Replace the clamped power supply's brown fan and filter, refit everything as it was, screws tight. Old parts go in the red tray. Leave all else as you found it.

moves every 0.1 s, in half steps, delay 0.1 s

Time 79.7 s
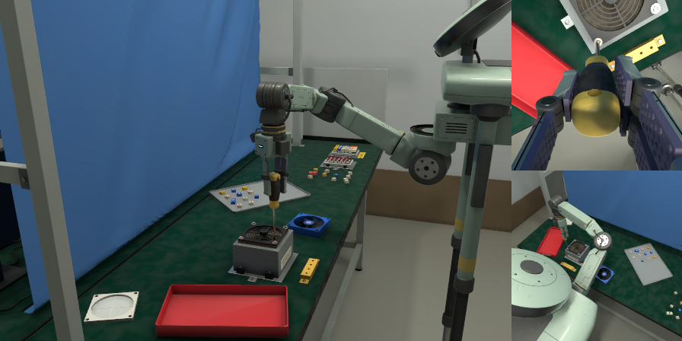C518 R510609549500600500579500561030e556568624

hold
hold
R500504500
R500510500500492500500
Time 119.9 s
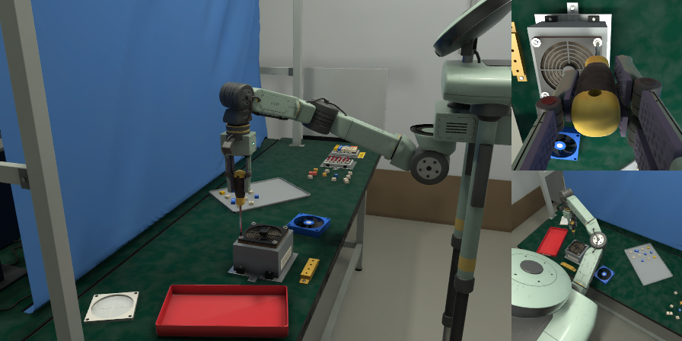C518 R487610557500600501401500514030e549577617

R499504503498378501500
R498504501499378498500
R498504501499380498500e497506499
R498504501498378501500e504494505
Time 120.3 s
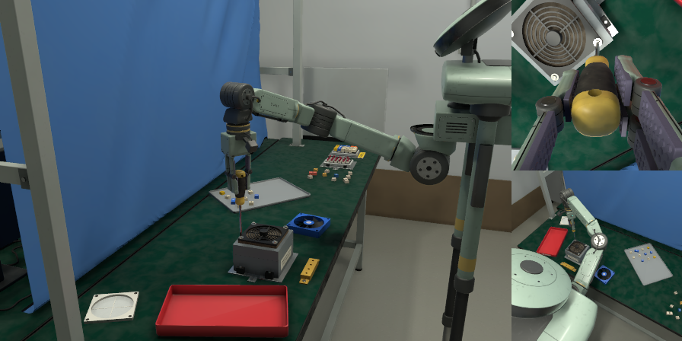C518 R487610558500600501427501432030e548579617

R498504501498380501500
R497504499500378500500
R497504499500376500500
R498504501499386498500
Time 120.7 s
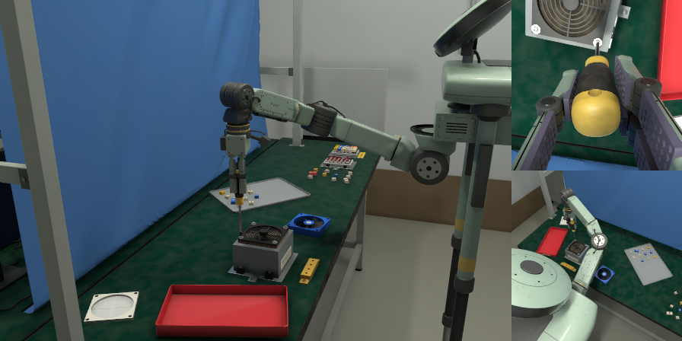C518 R487610558500600501507501400030e548579617

R498504501497428499500
hold
R499504498500494500500
hold
